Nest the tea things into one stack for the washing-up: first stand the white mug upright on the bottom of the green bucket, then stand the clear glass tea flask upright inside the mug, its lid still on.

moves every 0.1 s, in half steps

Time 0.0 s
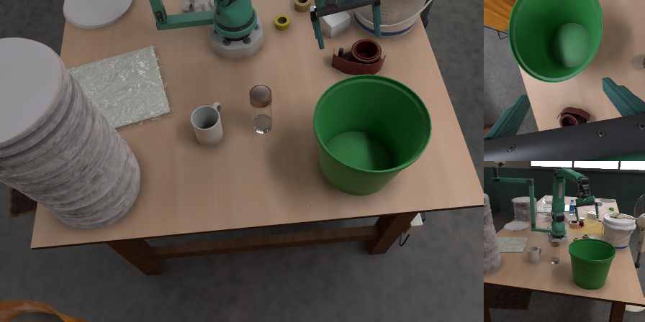C562 R545687417523593472403524498110

hold
R485508495498502500500
R464520487496502501500
R433538477494506501500
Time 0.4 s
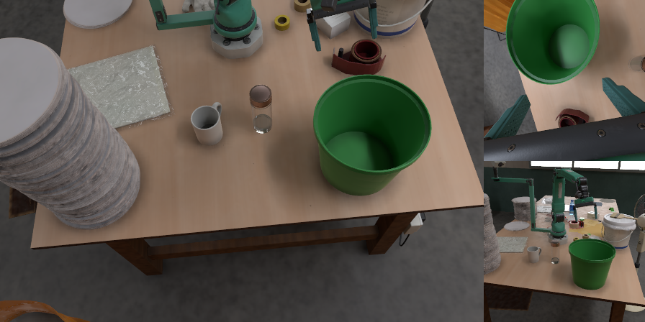C562 R542688416523593471403524498110

R406552470491508502500
R386562466489510502500
R374566466489512504500
R366568468487514506500
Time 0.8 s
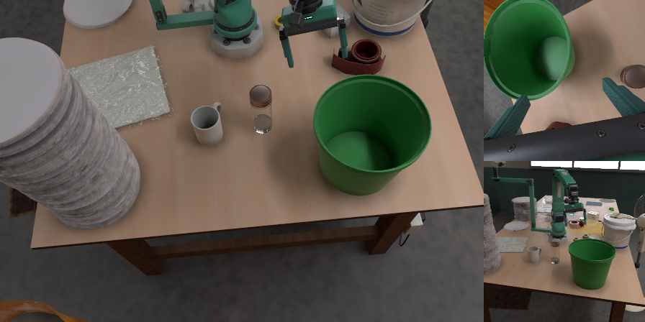C562 R526698411520591465403522502110

R361568471489514506500
R360568475488516508500
R359568483488516508500
R357568491488518508500
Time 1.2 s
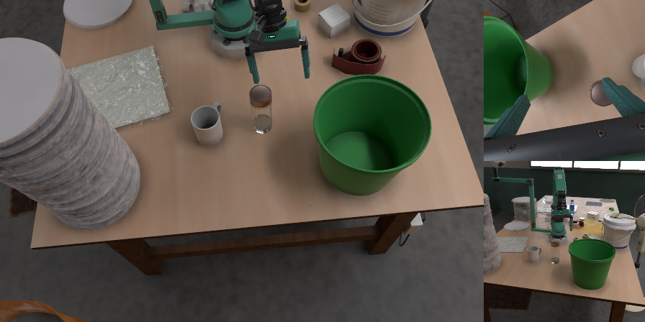C562 R505708408514590458402519509110

R355566501488520510500
R354566507490520510500
R355568511492522511500
R357572513494522511500
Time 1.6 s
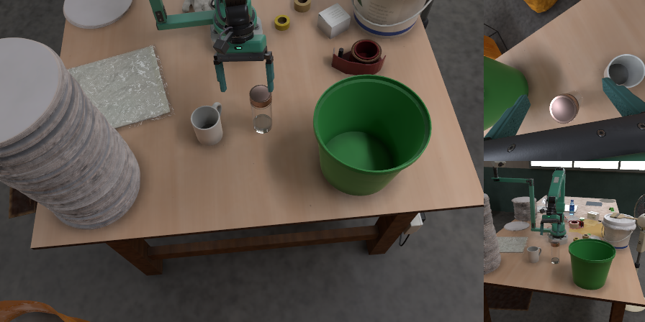C562 R484719409505588452403515518110

R359578514496524511500
R366584511498522512500
R374588509500520510500
R391584506502518509500
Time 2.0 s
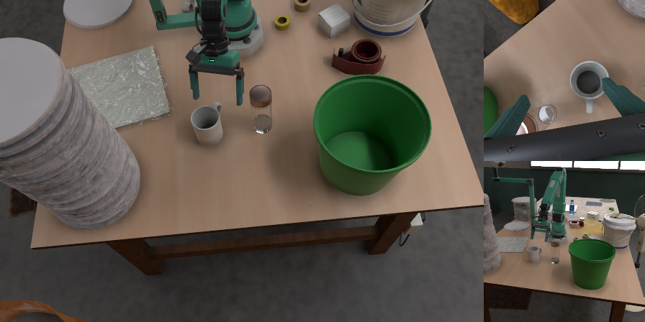C562 R464731411494587451405510529110

R412572504503514507500
R438552503
hold
R482512501502502502500
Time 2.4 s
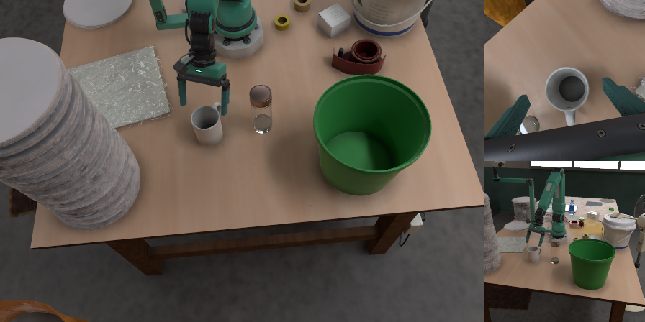C562 R455739411490587452406507534110

hold
hold
hold
R498504500
R499524494
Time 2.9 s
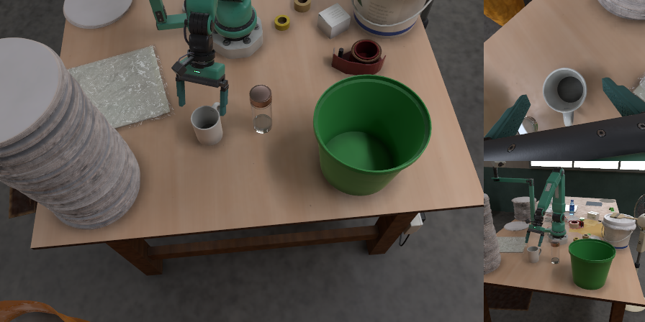C562 R455740411489588453406507534110

R498548487
R498574479500500500500
R498586477
R500580480
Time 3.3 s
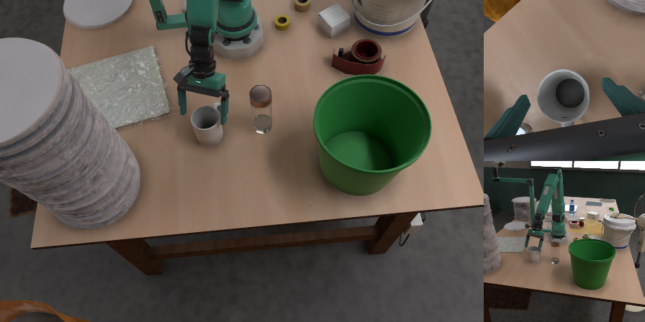C562 R454749409489588453406507534110

R499564484
R500540488
hold
hold
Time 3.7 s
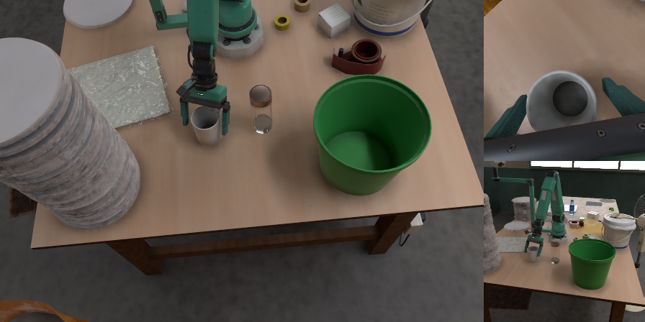C562 R454757407490588453406507534110

R500502500
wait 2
R500500500500500500460
R500500500500500500460
R500500500500500500460
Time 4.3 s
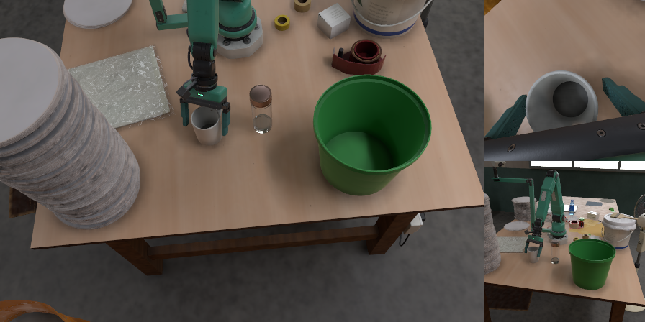C562 R454757406490588453406507534106

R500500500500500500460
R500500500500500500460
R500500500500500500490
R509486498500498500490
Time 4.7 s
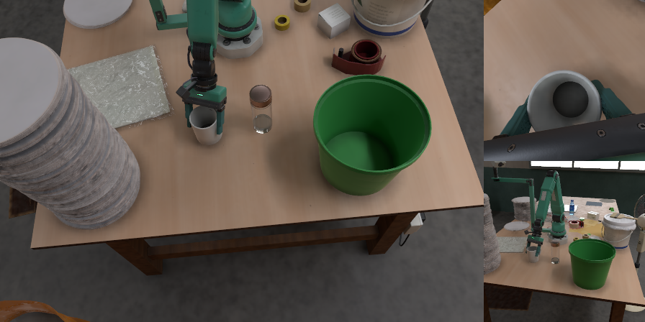C562 R454757406489587453406507534079

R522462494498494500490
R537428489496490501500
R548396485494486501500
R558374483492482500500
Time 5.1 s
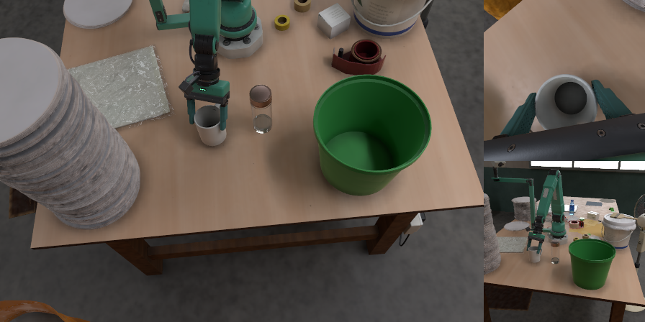C562 R458749405491587451405507530080

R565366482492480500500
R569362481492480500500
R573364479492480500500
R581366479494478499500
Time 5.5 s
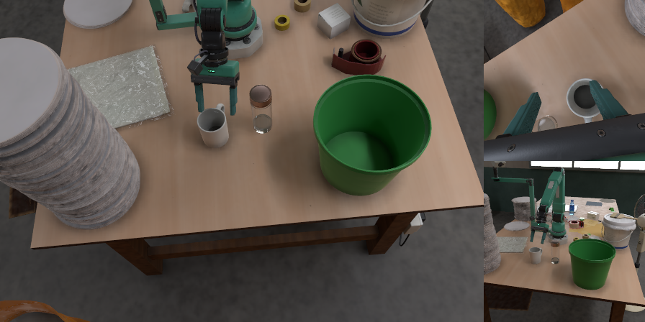C562 R467728402496584446402508519069

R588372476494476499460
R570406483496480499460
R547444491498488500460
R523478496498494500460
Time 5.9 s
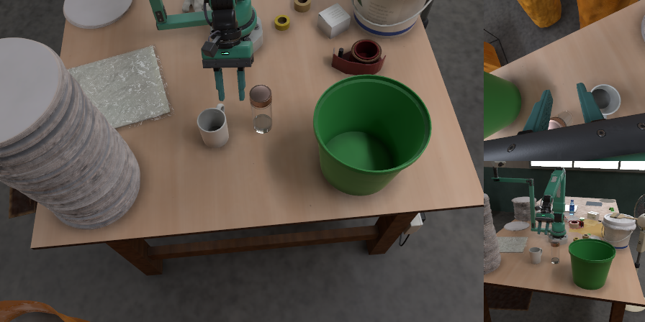C562 R478711399502583444401508509029

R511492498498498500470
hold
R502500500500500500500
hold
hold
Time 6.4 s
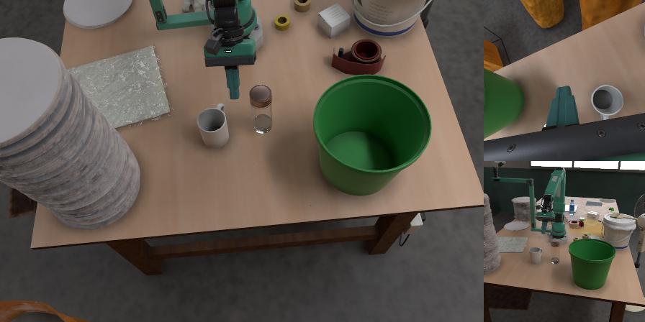C562 R479710399503583444401508508000

R498504502500500500540
R484522507502504500540
R466548516504510501540
R446580526508516500540
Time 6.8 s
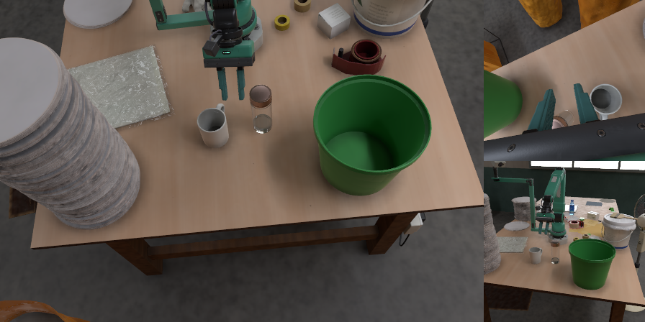C562 R478712399502583444401508509029

R430600534508520500540
R422614538510522500540
R419614540510524500531
R428598535508522500500
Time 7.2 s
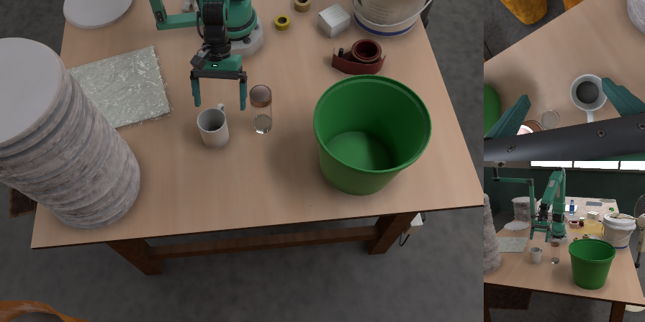C562 R469727404497585448402508519108

R444578528506518499500
R462548519
R478526510
R489510504502502500500
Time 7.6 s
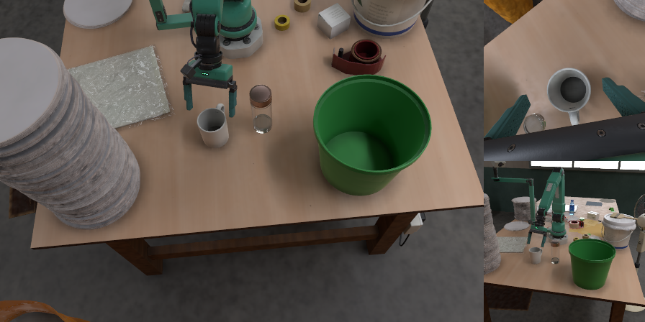C562 R460739408492587452404507529110

hold
hold
hold
R499524494
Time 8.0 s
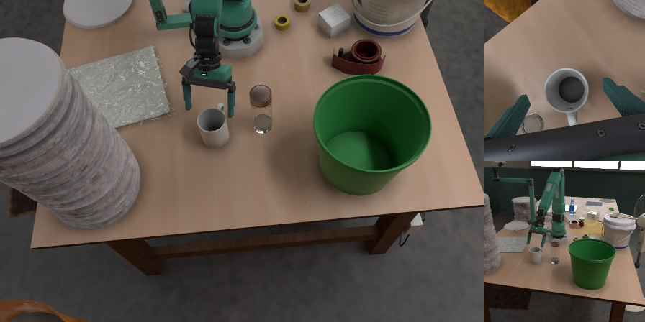C562 R460740409492588452405507529110

R498548487
R497574481
R496586479
R496580481
